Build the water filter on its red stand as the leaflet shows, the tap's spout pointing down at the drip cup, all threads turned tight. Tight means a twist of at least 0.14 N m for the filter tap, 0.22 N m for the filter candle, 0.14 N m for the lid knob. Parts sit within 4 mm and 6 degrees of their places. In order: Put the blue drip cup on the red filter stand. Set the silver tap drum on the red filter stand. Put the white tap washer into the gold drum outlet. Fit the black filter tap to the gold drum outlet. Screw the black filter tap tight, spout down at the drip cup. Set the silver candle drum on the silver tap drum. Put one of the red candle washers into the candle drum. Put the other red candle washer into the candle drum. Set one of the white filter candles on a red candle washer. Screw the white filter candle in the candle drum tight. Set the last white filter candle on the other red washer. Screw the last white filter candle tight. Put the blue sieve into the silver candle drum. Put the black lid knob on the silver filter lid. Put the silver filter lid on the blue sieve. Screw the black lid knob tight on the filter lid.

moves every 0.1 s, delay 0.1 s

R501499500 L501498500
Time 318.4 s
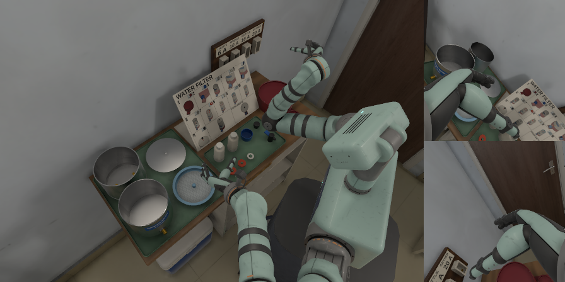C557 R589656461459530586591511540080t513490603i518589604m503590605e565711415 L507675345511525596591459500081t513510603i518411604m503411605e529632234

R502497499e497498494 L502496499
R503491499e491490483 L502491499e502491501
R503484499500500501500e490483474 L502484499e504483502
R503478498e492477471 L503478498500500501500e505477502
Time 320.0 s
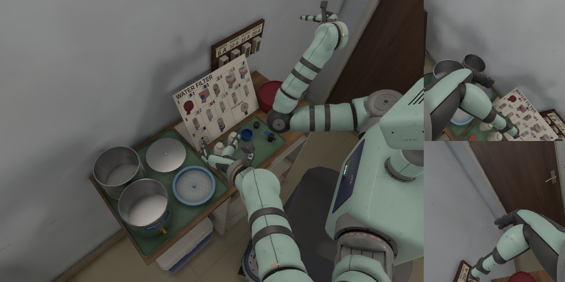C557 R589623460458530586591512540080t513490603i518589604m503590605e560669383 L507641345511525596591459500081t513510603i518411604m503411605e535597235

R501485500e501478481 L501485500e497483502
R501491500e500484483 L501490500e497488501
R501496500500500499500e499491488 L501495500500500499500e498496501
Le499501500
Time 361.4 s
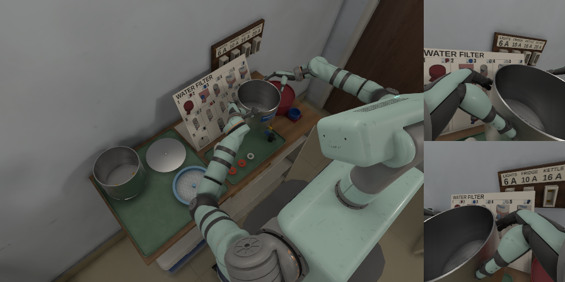C557 R569702455440558445433500574080t506492603i516588604m504583605e658669406 L539702427560558555567500426081t510511603i515411604m503416606e501693318

B500439502
B500438502
Lt507492503i503502501m499501500 B501438502
B501440502
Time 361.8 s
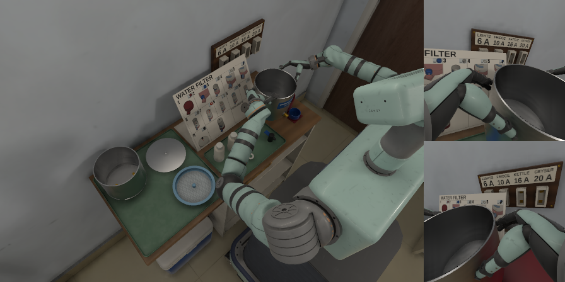C557 R589702473440558445432500574080t506492603i516588604m504583605e678668425 L559702445559558555568501427081t510511603i515411604m503416606e522693336

B501444502
B501449502
Li501504502m501500500 B501456502
B501464501
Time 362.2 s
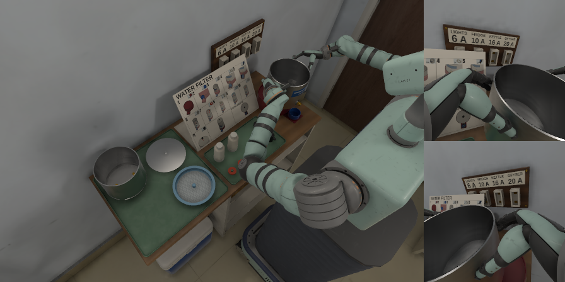C557 R605702489440557444432500573080t506492603i516588604m504583605e694668441 L576702461559558556568500427081t510510603i516410604m502416606e538693350

B500472501
B500481501
B500491501
hold
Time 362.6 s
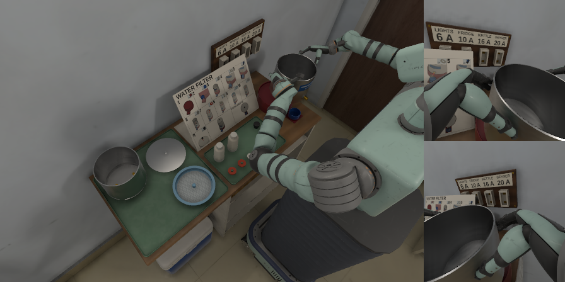C557 R612702495440557444432500573080t506492603i516588604m504583605e701668447 L582702467559558556568500427081t510510603i515410604m502416606e544693356

hold
hold
hold
L505498502500499500500
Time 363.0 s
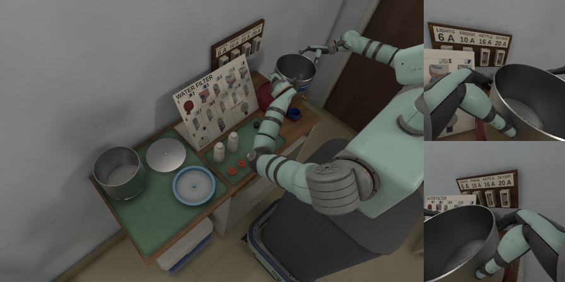C557 R610702494440558444432500573080t506492603i516588604m504583605e701668447 L581702466559558556568500427081t510510603i515410604m502416606e545693356

hold
hold
hold
R489501500499499500500 L494501504500499499500
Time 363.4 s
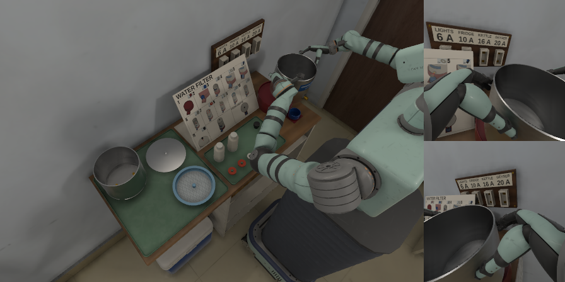C557 R611702494440558444432500573080t506492603i516588604m504583605e701668447 L582702466559558556569500427081t510510603i515410604m502416606e545693356

R483506507 L488507511500499498500
R479511513499498499500 L484512516499499497500
R477513515499498498500 L483514517499498497500
R480514511499499498500 L486515514499498498500
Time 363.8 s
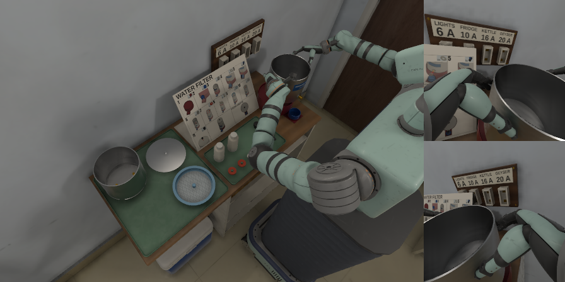C557 R604708501443557442430503571080t506493603i516588604m504583605e688673451 L574708472560557556570497428081t510510603i515410604m502416606e544690359

R485514505499499499500 L491515508
R491512499 L497512503
R495509495 L501509500
R497504495 L502504499
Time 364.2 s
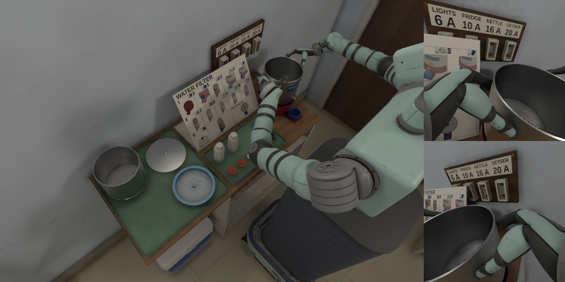C557 R600715503444557441430504571080t506493603i516588604m504583605e680676452 L571715474560558556570496429081t510510603i515410604m502416606e545689360

hold
hold
L502497501
hold
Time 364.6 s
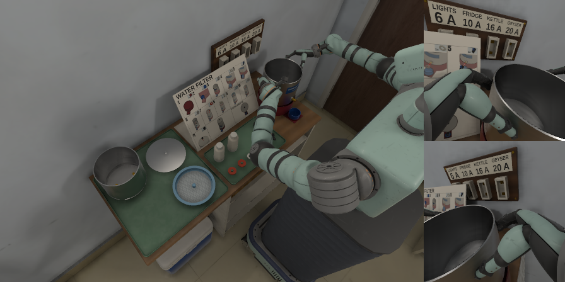C557 R600715504444557441430504571080t506493603i516588604m504583605e680676452 L571715474560558556570496429081t510510603i515410604m502416606e545689360

R498497495 L503497500
R499500496 L504500500
R499503497 L504504501500499499500
R498505497 L503506501
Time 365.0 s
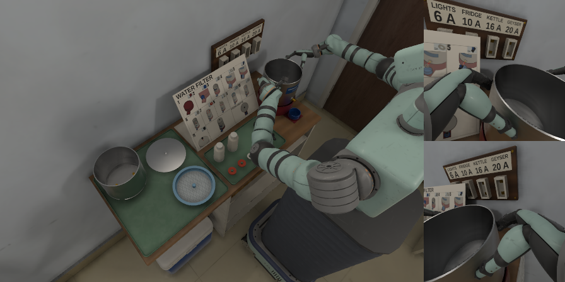C557 R601717504444558441430504571080t506493603i516588604m504583605e679677452 L572717475560558556570496429081t510510603i515410604m502416606e546689361

R497505496 L502505500
R497502495 L502502500
hold
hold
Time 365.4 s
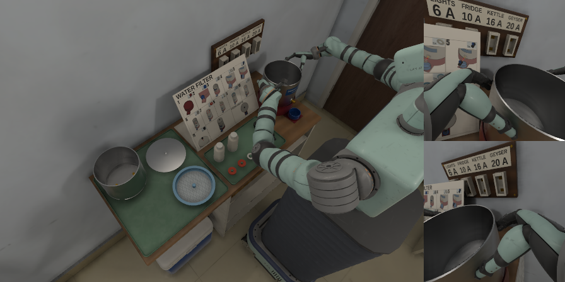C557 R601719504444558441430504571080t506493603i516588604m504583605e678678452 L572719475560558556570496429081t510510603i516410604m502416606e547690361

hold
R500497498 L499497498t505495502i502503501m500501500
R502497500t507506502i502494502m500502500 L497497495t502498501i501501501
R504497502t505500501i501499501m500505501 L495497494t500501500i500499500m500499500
R505496503t504494499i501504499m500506500 L493498493t499502499i499498499m500498500e493499497
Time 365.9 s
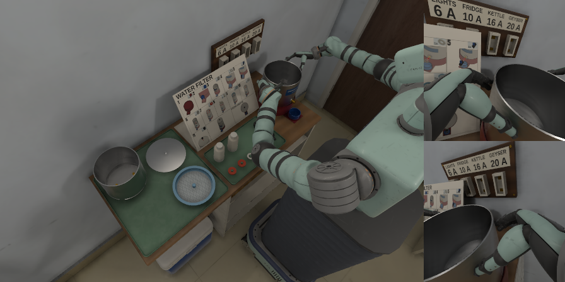C557 R602719505444557440429504571075t510496604i517585605m504584605e677677452 L571719474560557556570496429081t512509604i516410604m503416606e546690359

R506497503m500505500 L493499493m500495500e492499497
R506497503 L494498494t501501500i501500500
Re495502500 L496498495m501496500
L499498497i502502501
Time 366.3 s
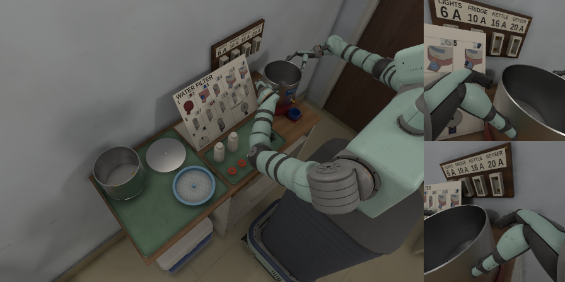C557 R604719507444557440429504571080t513490603i518587605m504589605e676677453 L568719472560557556571496429081t511511603i516409603m502412606e543691357

hold
Lt501500500
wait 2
L499498498
R500497497
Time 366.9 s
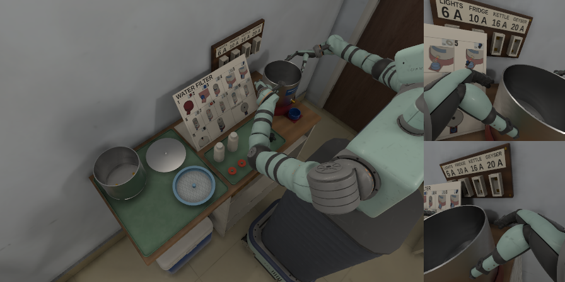C557 R604719507444557440429504571080t513490603i518587605m504590605e676677453 L568719472560557556571496429081t512511603i518410604m503410606e543691357

L499498498
hold
hold
R499498498
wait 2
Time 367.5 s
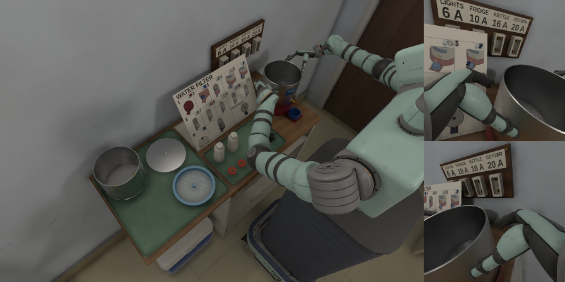C557 R604718507444557440429504571080t513490603i518587605m504590605e676678452 L568719471560557556571496429081t513511603i518410604m503410606e543691357

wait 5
R509487496t500504501i500496501m500496500 L498494491
R519476493t500509501i500490501m500490500 L496491484
R526469486502499500500t500513501i500489500m500488500 L494490481
R527466476503497499500t500513500i500493499m500488500 L491490479
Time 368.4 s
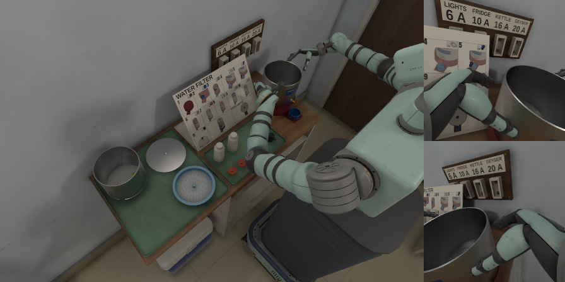C557 R609712505444558441430504571073t513496605i518580607m504583605e688674451 L567717467560557556571496430081t513511603i518410604m503410606e540693352

R520473463505495498500t500511500i500493499m500488500 L487491478
R510484452508493497500m500492500 L482493477
R503490446509492497500t500505500i500495500m500498500 L478495477501501500500
R500493444508491497500t500502500i500499500m500498500 L476496479e478496481
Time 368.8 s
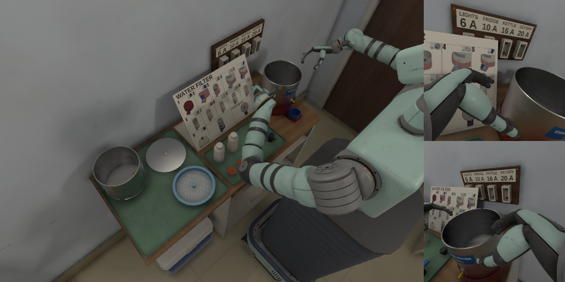C557 R617703488451566443424500565050t513508605i518571605m504571605e707667443 L560713458559557556571496430081t513511603i518410604m503410606e532695343

R497496445509491497500t499500500i500499500 L475498480e478494482
R493499446510491497500t500506500i500496500m500497500 L474499481
R486503448510490496500t500501500i500498500 L474500481
R479506450511489496500t500503500i500498500 L474500482501501501500
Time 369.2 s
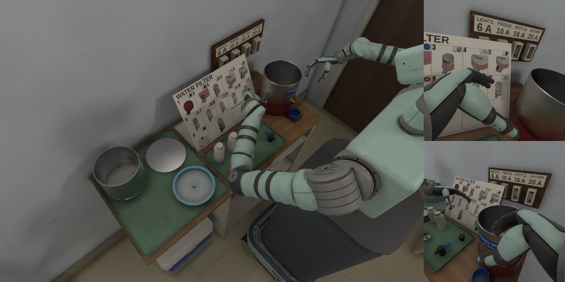C557 R615703465462576448416495555045t513511605i518568605m504569605e714661439 L549713449560557556570496429081t513511603i518410604m503410606e524693334

R471510455512489496500t500509499i500494499m500495499 L474500482
R465513460512490496500t500502500i500498500m500499500 L473500481
R462515464512490496500t500499500m500499500 L473500481
R460517467512490496500i500502500 L474500481
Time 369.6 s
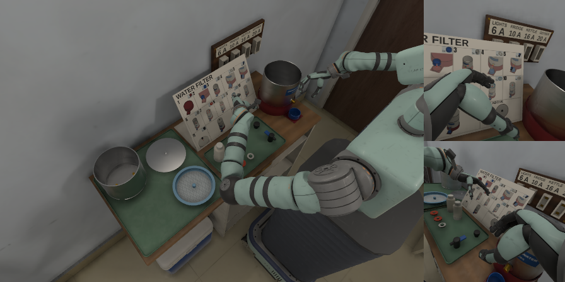C557 R603709446474587458408492540037t513516604i517565605m504566605e705667445 L537714442560557556570498429081t513511603i518410604m503410606e516688325

R460517468512490496500t500497500 L475500481500501500500
R460516467512490496500 L475500481
R460517467511490496500 L474499481e483480485
R460517468511491496500 L474499481501501501500e484477486
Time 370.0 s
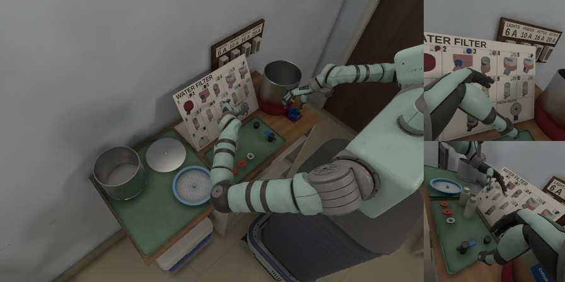C557 R585718432486595471403493523041t513512605i518566605m504566605e684682448 L526715433560557556569498428081t513511603i518410604m503410606e509681318

R460517468512491496500 L474500481e485477487
R461517467512490497500 L475500482e485474489
R462519468511490497500 L476500482
R463520469511491497500 L479499484500501500500
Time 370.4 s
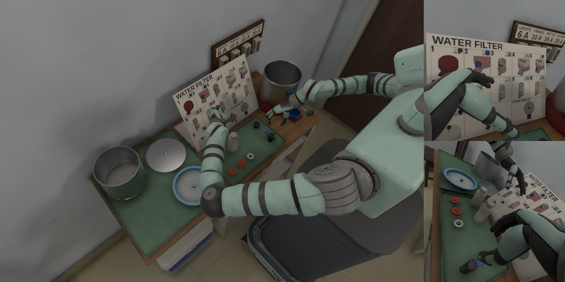C557 R567727418495599487400496508041t513512605i518566605m504566605e660692444 L514715426560557556569499427081t513511603i518410604m503410606e503670312

R467522472509493497500 L481500485e483442514
R472525476507495498500 L479499485500500501500e486438521
R478528480504497499500 L479498485
R482530482502498500500 L484500486
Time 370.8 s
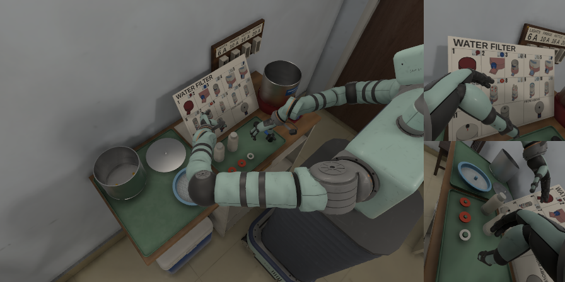C557 R553738407500600499400500497041t513512605i518566605m504566605e644697435 L504715419560557557569500427081t513511603i518410604m503410606e498649317

R487527486 L486499487
R491523491 L487499489
R496514495 L492499493
hold
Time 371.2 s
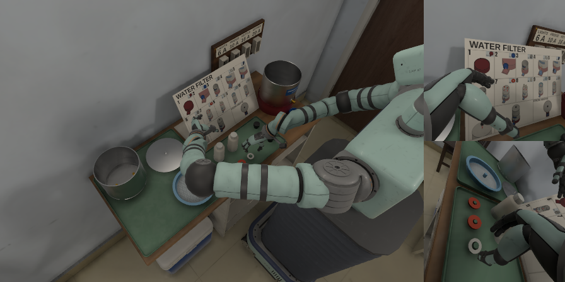C557 R547750401500600500400500496041t513512605i518566605m504566605e639700429 L497716414560557556568500427081t513511603i518410604m503410606e497644318

R501499500500500500500 L502499500
hold
hold
hold
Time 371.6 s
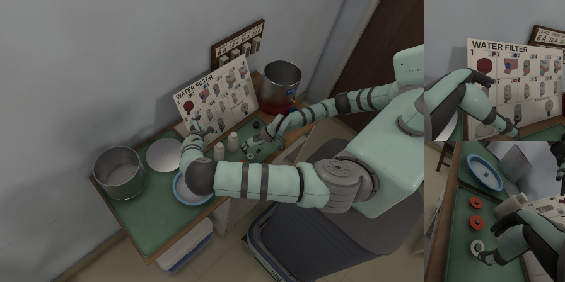C557 R547750401500600500400500496041t513512605i518566605m504566605e639700429 L497716413560557556568500427081t513511603i518410604m503410606e497644318

R502499500
R503499502 L504499501
hold
hold
hold
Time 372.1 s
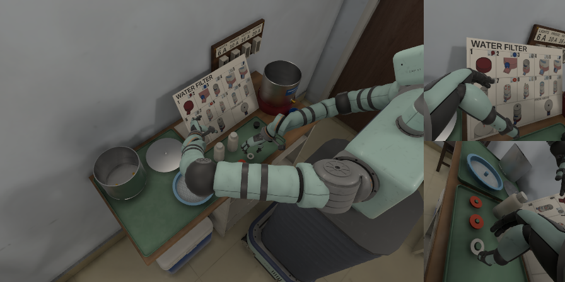C557 R547750402500600500400500496041t513512605i518566605m504566605e639700429 L497716414560557556568500427081t513511603i518410604m503410606e497644318

hold
R501507499
R500515499
R500517500
R501516500
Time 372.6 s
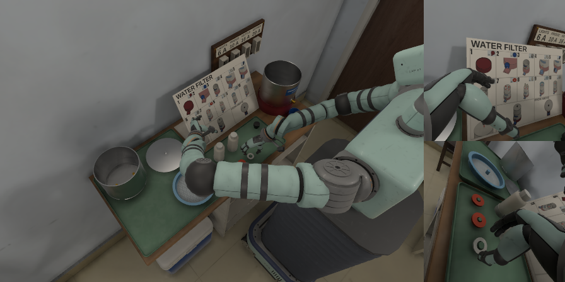C557 R547755401500600500400500496041t513512605i518566605m504566605e639702427 L497716414560557556568500427081t513511603i518410604m503410606e497644318

R502513500
R501509500
R501504500
hold
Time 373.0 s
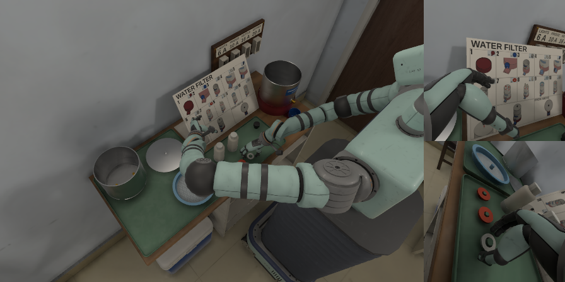C557 R547761401500600500400500496041t513512605i518566605m504566605e639702426 L497716414560557556568500427081t513511603i518410604m503410606e497644318

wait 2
Rt500503500i500498500m500497500
Rt500505500i500495500m500495500
Rt500505500
Rt500505500i500496500m500495500
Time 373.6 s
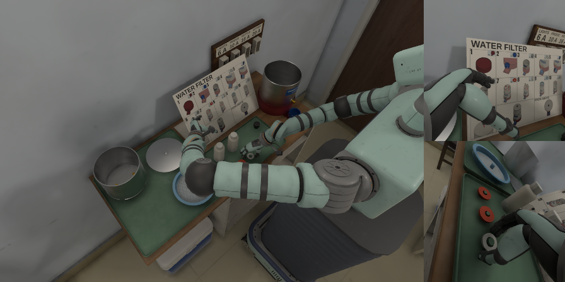C557 R547761401500600500400500496035t513515605i517564605m504563605e639702426 L497716414560557556568500427081t513511603i518410604m503410606e497644318

Rt500504500i500496500m500495500
Rt500504500i500496500m500495500
Rt500499500i500496500m500498500
Rt500501500i501500500
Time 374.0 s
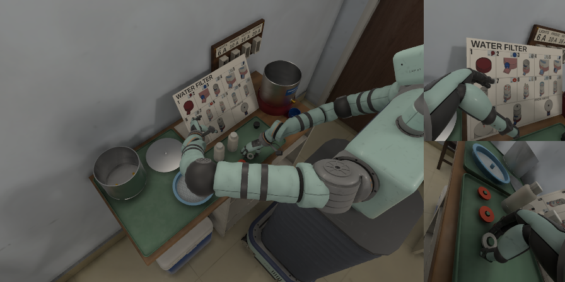C557 R547761401500600500400500496028t513518605i517559605m504559605e639702426 L497716414560557556568500427081t513511603i518410604m503410606e497644318

R501497500t500506499i500499500
R501494500t501508499
R502484500i500497499m500498499
R503472500500500501500t500506499i500496499m500496499
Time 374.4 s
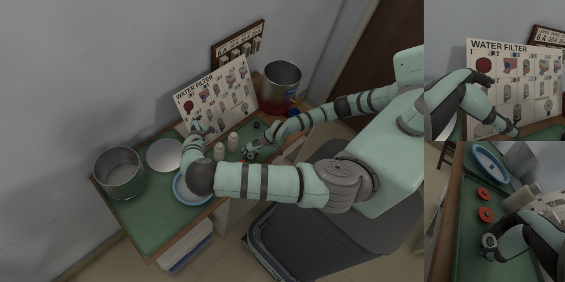C557 R547759402500600500400500496027t513519605i518560605m504559606e639702427 L497716414560557556568500427081t513511603i518410604m503410606e497644318

R509464503504498502500
R517464507510496503500
R524474510513494504500
R527486511516493504500
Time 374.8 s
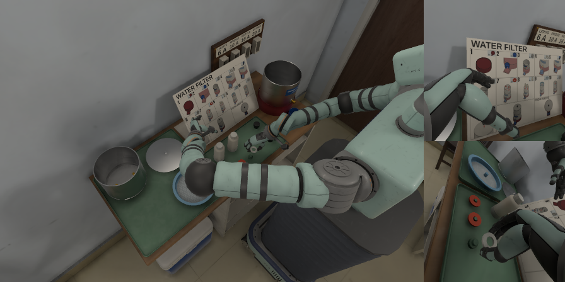C557 R551745404496599510400497492027t513519605i518559605m504558605e646700432 L497716414560557556568500427081t513511603i518410604m503410606e497644318

R528492512517493505500
R529494512516493505500
R529494512516493504500
R528494511517493504500
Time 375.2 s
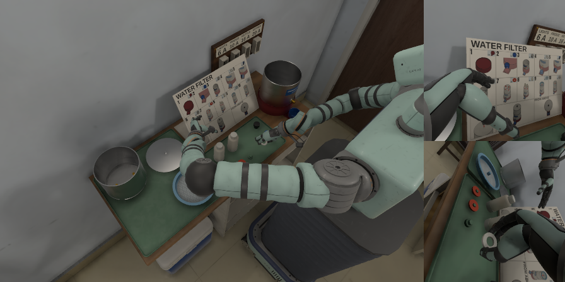C557 R563741410486593533402493480027t513519605i518559605m504558605e659699436 L497716414560557556568500427081t513511603i518410604m503410606e497644318

R528494511517492505500
R528494512516492505500e529489509
R528495513516493505500e529487509
R528495514517493505500e529487507
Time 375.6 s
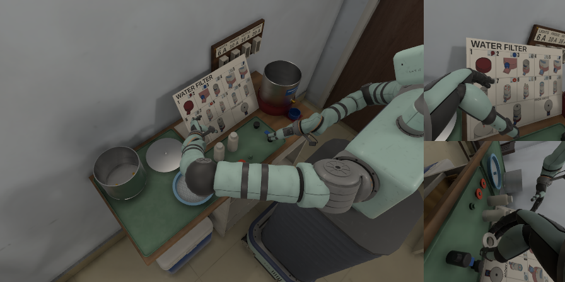C557 R575738416474581553406492466027t513519605i518559605m504558605e672695440 L497716414560557556568500427081t513511603i518410604m503410606e497644318

R527496515517493505500e530487505
R526497516517493505500e529485504
R526498518517493505500e529483504
R525498521516493505500e528482503
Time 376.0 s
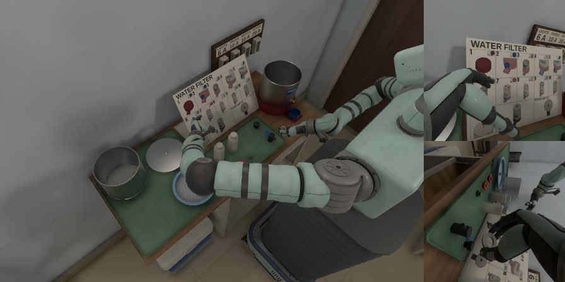C557 R586737424462562568411495454027t513519605i518559605m504558605e685688442 L497716414560557556568500427081t513511603i518410604m503410606e497644318

R525499523516493505500e527482502
R524500525517493505500e524483501
R523502528517494505500e521484500
R522502531517493505500e518484500
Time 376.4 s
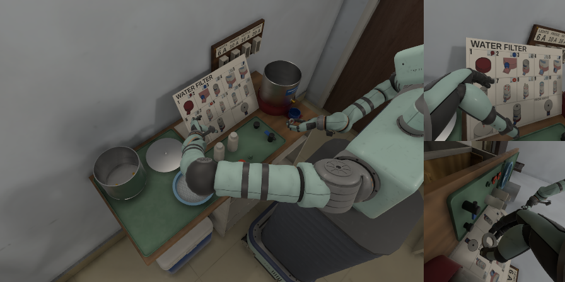C557 R596736435450541576417501444027t513519605i518559605m504558605e697680443 L497716414560557556568500427081t513511603i518410604m503410606e497644318

R521504534517493505500e513486501
R520505536517493505500e508488502
R518505535516493505500e503491503
R517504532515494505500
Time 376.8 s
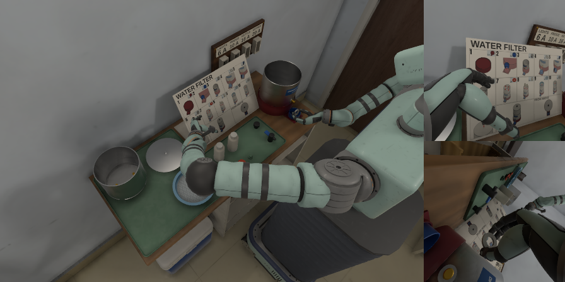C557 R605738451439517577423510437027t513519605i518559605m504558605e701675444 L497716414560557556568500427081t513511603i518410604m503410606e497644318

R514503527513495504500
R510502519509496502500
R506500509505498501500
R502499502
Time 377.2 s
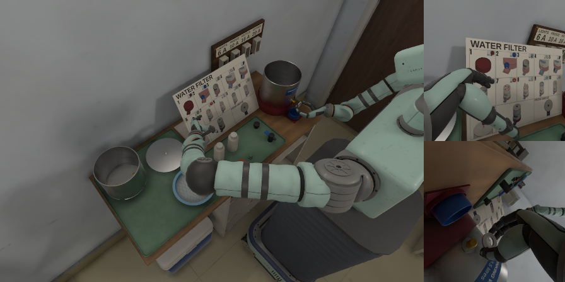C557 R610739462433501574427517434027t513519605i518559605m504558605e700674445 L497716414560557556568500427081t513511603i518410604m503410606e497644318

hold
R500498499500500500500
hold
hold
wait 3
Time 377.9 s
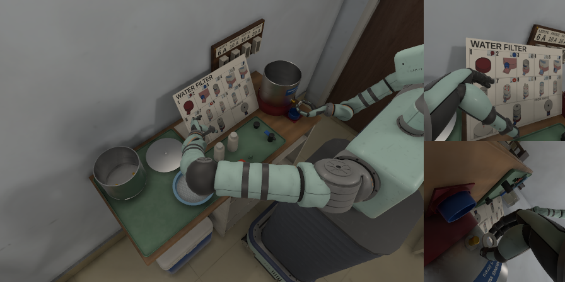C557 R610739462433500574427517434027t513519605i518559605m504558605e700674445 L497716414560557556568500427081t513511603i518410604m503410606e497644318

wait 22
R498503503501500501500
R496507506
R495507506501501501500
R495505506501501501500
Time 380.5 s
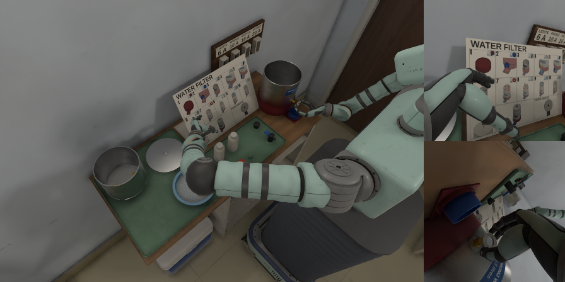C557 R609742464433499574427517434027t513519605i518559605m504558605e697677445 L497716414560557556568500427081t513511603i518410604m503410606e497644318

R495502506
R495500506
R495499506
R494499506
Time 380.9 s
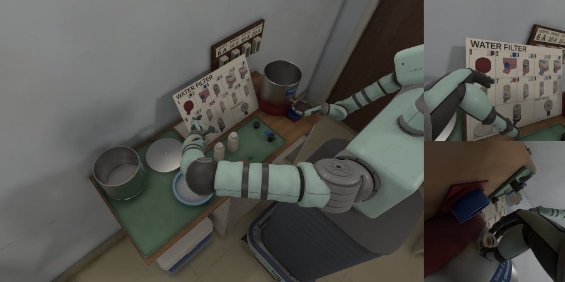C557 R606743467433498574426517435027t513519605i518559605m504558605e695678445 L497716414560557556568500427081t513511603i518410604m503410606e497644318

R494498506
R495498505
hold
R500499500
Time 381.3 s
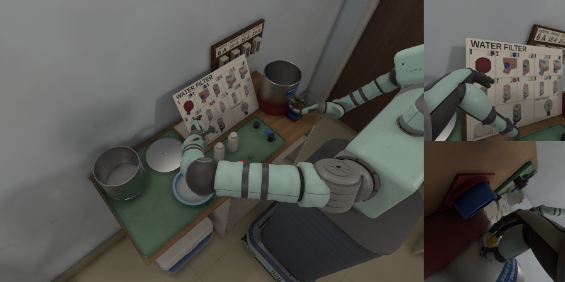C557 R604743470433498574426517435027t513519605i518559605m504558605e693678446 L497716414560557556568500427081t513511603i518410604m503410606e497644318

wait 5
R500498499
hold
R500499499t501506499
hold
hold
Rt501504500i499498500m500498500
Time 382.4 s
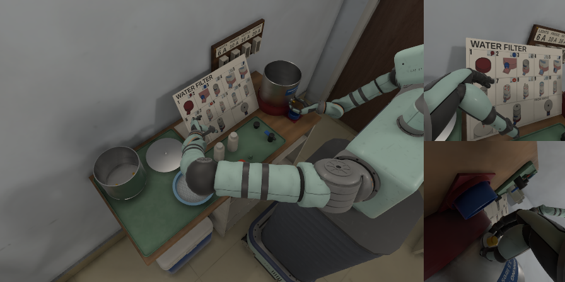C557 R604743470433498574426517435027t513519605i518559605m504558605e693679446 L497716414560557556568500427081t513511603i518410604m503410606e497644318

Rt500501500i500499500m500499500
Rt500499500i500501500m500501500
Rt500499500i500502500m500502500
Rt500498500i500503500m500503500
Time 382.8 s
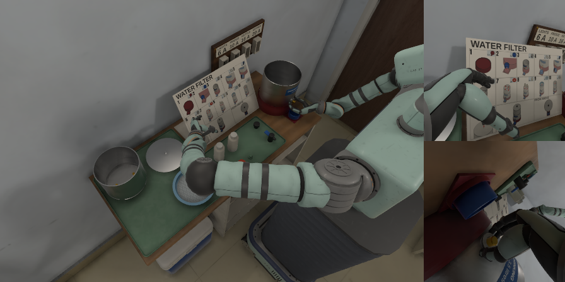C557 R604743470433498574426517435030t513518605i518560605m504559606e693679446 L497716414560557556568500427081t513511603i518410604m503410606e497644318

Rt500497500i500503500m500503500
Rt500496500i500503500m500504500
hold
hold
